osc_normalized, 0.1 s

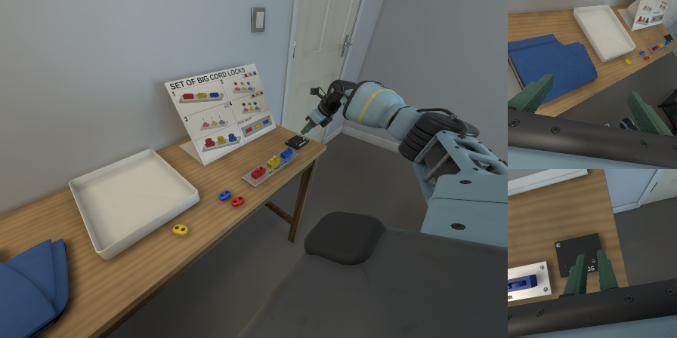R 542 -722 839, 50 0 -87, 0 -100 0, 16. L 455 322 1090, 48 -59 -65, -65 -74 19, 110. Base. Head -46 40. Camera 202 -61 1226, 53 -55 -64, -72 -70 0

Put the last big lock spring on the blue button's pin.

[0.005, 0.004, -0.022, 0.000, 0.000, 0.000, 0.70, 0.000, 0.000, 0.000, 0.000, 0.000, 0.000, -1.00, 0.000, 0.000, 0.000, 0.000, 0.000]
